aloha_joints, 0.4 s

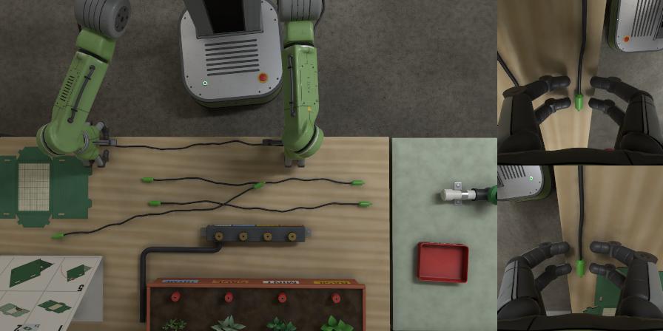R joints 28 -13 51 51 35 -108 12, 434 -386 5, 0 0 -100, 100 -9 0, 26, tips 18 -21 131, 18 21 130, -18 21 130, -18 -21 130. L joints -3 -12 50 50 35 -108 32, 485 177 6, 0 0 -100, -100 9 0, 26, tips 18 20 131, 18 -21 131, -18 -21 131, -18 21 131. Torso joints 808. Base. Camera 558 69 1183, -2 -2 -100, 9 100 -2
[-0.047, -0.204, 0.880, 0.874, 0.603, -1.879, 0.559, 0.20, 0.018, 0.020, 0.131, 0.018, -0.021, 0.131, -0.018, -0.021, 0.131, -0.018, 0.021, 0.131, 0.490, -0.219, 0.882, 0.888, 0.604, -1.885, 0.201, 0.21, 0.018, -0.021, 0.131, 0.018, 0.021, 0.130, -0.018, 0.021, 0.130, -0.018, -0.021, 0.130, 0.808, 0.000, 0.000, 0.000]

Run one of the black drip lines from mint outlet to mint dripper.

[-0.048, -0.195, 0.860, 0.868, 0.590, -1.852, 0.547, 0.10, 0.018, 0.015, 0.131, 0.018, -0.013, 0.131, -0.018, -0.013, 0.131, -0.018, 0.013, 0.131, 0.490, -0.211, 0.863, 0.883, 0.590, -1.858, 0.188, 0.10, 0.018, -0.015, 0.130, 0.018, 0.014, 0.130, -0.018, 0.014, 0.130, -0.018, -0.014, 0.130, 0.808, 0.000, 0.000, 0.000]
